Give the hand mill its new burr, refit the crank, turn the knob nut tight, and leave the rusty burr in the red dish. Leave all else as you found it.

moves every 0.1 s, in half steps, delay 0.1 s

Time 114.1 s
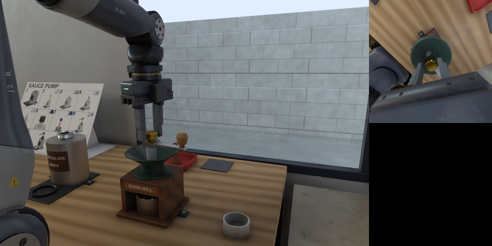C514 R482546399500600500558500581037e449462326

R500500498500396500500
R502500498500398500500
R502500498498398500500
R500498498498398500500
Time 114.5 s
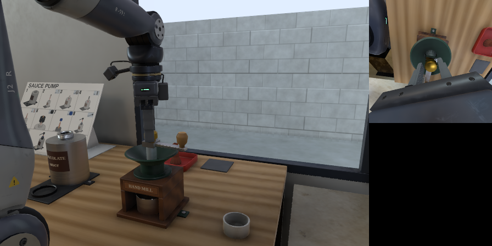C514 R482546399500600500483500599037e449462325

R500498500500396500500
R500498500500398500500
R500500498500394500500
R500500498500402500500
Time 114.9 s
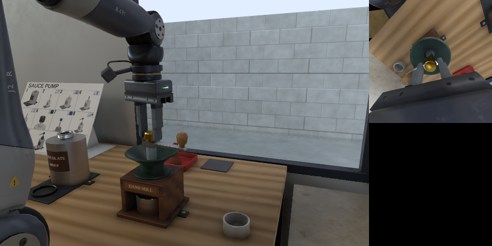C514 R482546399500600500419500559037e449462326

R500500498500440500500
R500498500500478500500
hold
R502500498500500500478
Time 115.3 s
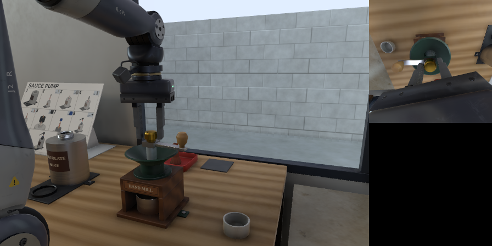C514 R481546399500600500401500515037e449462326

hold
hold
hold
R498500500500508500500
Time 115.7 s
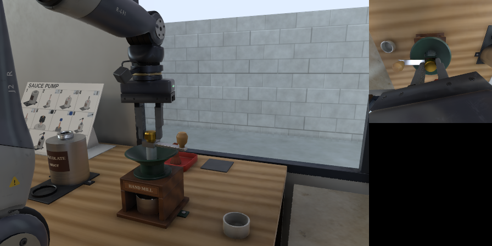C514 R482546399500600500401500515028e449462326

R498500500500546500500
R498500500500586500500
R500500500500602500500
R500500500500606500500
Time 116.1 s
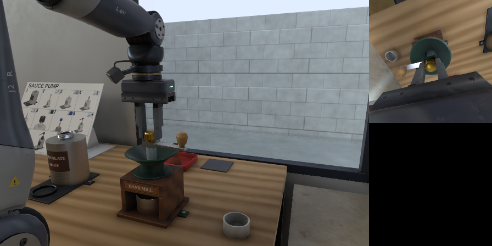C514 R482546399500600500412500547028e449462326

R500500500500606500500
R500498498502604500500
R500498498502608500500
R500498498500606500500
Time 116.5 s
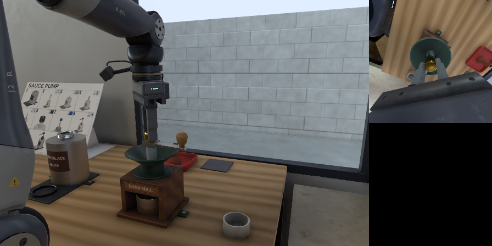C514 R482546399500600500472500596028e449462326

R500498498500598500500
R500498498502586500500
R500498496502574500500
R500498496502564500500
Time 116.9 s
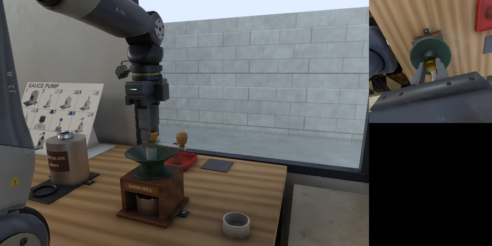C514 R482546400500600500543500590028e449462326

R500498496500550500500
R500498496500538500500
R500498496500524500500
hold
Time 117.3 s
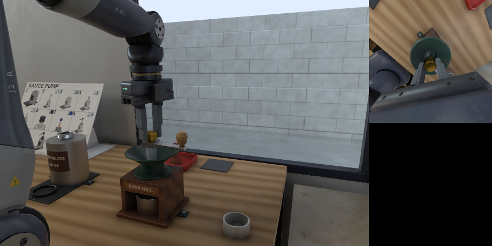C514 R482546400500600500573500569029e449462326

hold
R498498496500502500513
hold
hold
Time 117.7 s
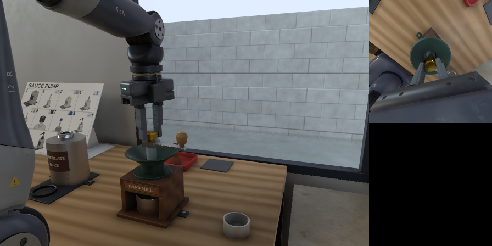C514 R482546399500600500575500566031e449462325

hold
R502496500500500500540
R500476500500500500540
R498454496500500500539
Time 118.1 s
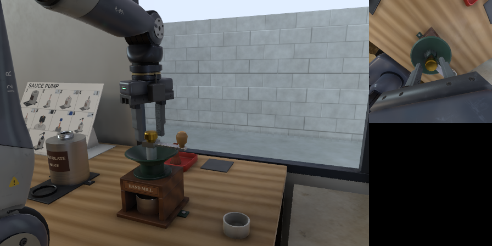C514 R482546399500600500576500565051e449462325

R494436483
R487426467
R479430450
R474442439
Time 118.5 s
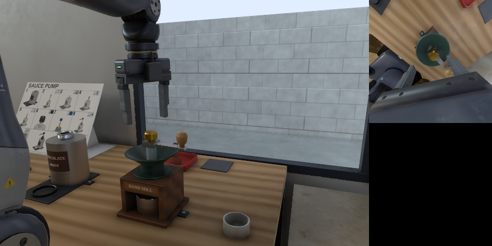C514 R480533396500600500576500565087e446461319

R475458443
R480472454
R488488475
R497496492
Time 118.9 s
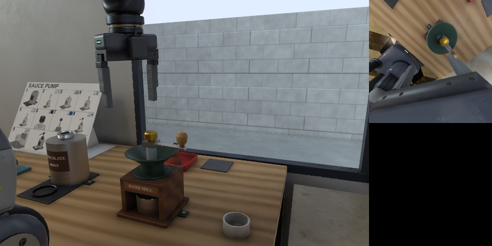C514 R475523384500600501576499566090e440461307

hold
hold
hold
hold
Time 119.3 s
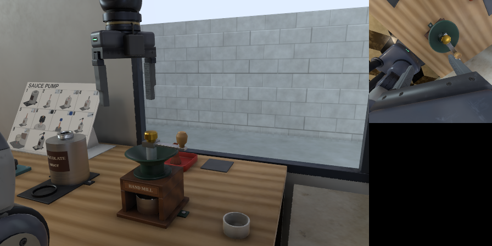C514 R474522383500600500576500566090e440462306

hold
hold
hold
hold
